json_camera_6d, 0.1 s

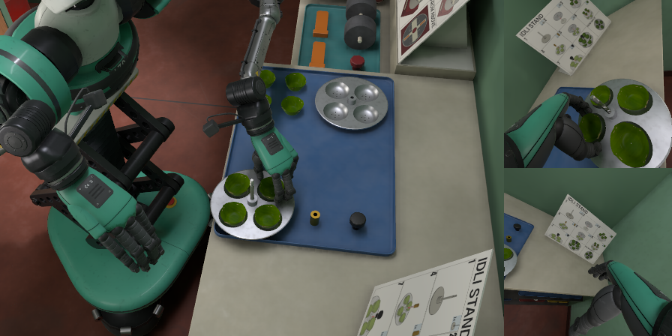R -192 100 877, 1 61 79, 85 42 -33, 96, tips 15 -12 123, 21 106 124, 4 106 125, -13 107 122, -28 104 102. L 40 39 1255, 1 61 79, -60 -63 49, 57, tips 15 -11 125, 24 -82 126, 6 -83 125, -10 -40 64, -21 -39 58. Base. Camera 1073, -1 -61 -79
{"right": {"position": [-0.192, 0.100, 0.877], "rotation": [0.531, -0.676, 0.511, 0.847, 0.418, -0.328], "gripper": 0.096, "thumb": [0.015, -0.012, 0.123], "index": [0.021, 0.106, 0.124], "middle": [0.004, 0.106, 0.125], "ring": [-0.013, 0.107, 0.122], "little": [-0.028, 0.104, 0.102]}, "left": {"position": [0.040, 0.039, 1.255], "rotation": [-0.797, 0.481, -0.365, -0.604, -0.630, 0.489], "gripper": 0.057, "thumb": [0.015, -0.011, 0.125], "index": [0.024, -0.082, 0.126], "middle": [0.006, -0.083, 0.125], "ring": [-0.010, -0.040, 0.064], "little": [-0.021, -0.039, 0.058]}, "base": [0.000, 0.000, 0.000]}

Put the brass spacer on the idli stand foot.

{"right": {"position": [-0.191, 0.100, 0.877], "rotation": [0.531, -0.676, 0.511, 0.847, 0.418, -0.328], "gripper": 0.096, "thumb": [0.015, -0.012, 0.123], "index": [0.021, 0.106, 0.124], "middle": [0.004, 0.106, 0.125], "ring": [-0.013, 0.107, 0.122], "little": [-0.028, 0.104, 0.102]}, "left": {"position": [0.040, 0.038, 1.255], "rotation": [-0.797, 0.481, -0.365, -0.604, -0.629, 0.489], "gripper": 0.063, "thumb": [0.015, -0.009, 0.124], "index": [0.024, -0.086, 0.126], "middle": [0.006, -0.086, 0.125], "ring": [-0.010, -0.040, 0.065], "little": [-0.021, -0.039, 0.059]}, "base": [0.000, 0.000, 0.000]}
